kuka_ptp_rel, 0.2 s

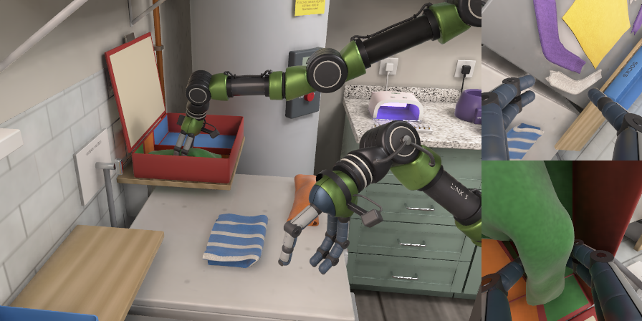R joints 1 56 30 -20 -72 -79, 818 -220 93, 29 35 -89, -1 93 36, 25, tips 0 -40 145, 12 1 146, -12 3 147. L joints -1 -13 139 -41 -69 -145, 463 324 194, 36 31 -88, 68 56 47, 69, tips 0 43 145, 12 -42 147, -12 -43 147. Torso joints 670. Base. Camera 501 888 628, 11 -90 -42, -99 -13 1

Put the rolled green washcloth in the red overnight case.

R: PTP_REL {A1 0.02, A2 0.20, A3 -0.41, A4 -0.02, A5 0.20, A6 0.05}
R: GRIP(10.1)
L: GRIP(69.5)
